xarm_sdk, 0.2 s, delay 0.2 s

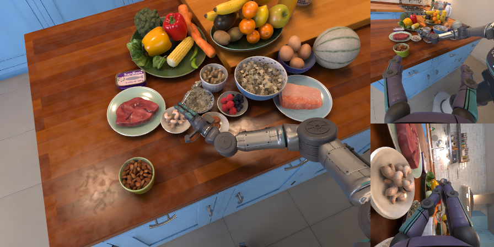R 499 -364 72, 94 -34 -4, 2 -6 100, 0, tips 0 11 96, 8 18 104, -8 16 104. L 308 108 244, 13 -95 -30, -99 -15 5, 83, tips 0 50 96, 8 -49 97, -8 -49 97. Camera 299 4 721, 23 -44 -87, -92 -39 -4
right.set_servo_cartesian([499.5, -363.7, 72.0, 92.1, -2.8, 70.2])
right.set_gripper_position(0)
right.move_thumb(0.0, 11.0, 96.3)
right.move_index(7.6, 17.7, 104.0)
right.move_middle(-7.6, 16.2, 104.0)
left.set_servo_cartesian([308.3, 108.1, 243.8, 170.8, -72.3, -72.6])
left.set_gripper_position(850)
left.move_thumb(0.0, 50.0, 96.0)
left.move_index(7.6, -49.4, 96.7)
left.move_middle(-7.6, -49.4, 96.7)

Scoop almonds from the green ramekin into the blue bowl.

right.set_servo_cartesian([498.5, -366.1, 87.2, 84.7, 4.5, 69.4])
right.move_thumb(1.0, 42.0, 62.2)
right.move_index(7.6, -21.5, 88.1)
right.move_middle(-7.6, -22.1, 88.0)
left.set_servo_cartesian([308.1, 108.1, 243.8, 170.8, -72.3, -72.6])
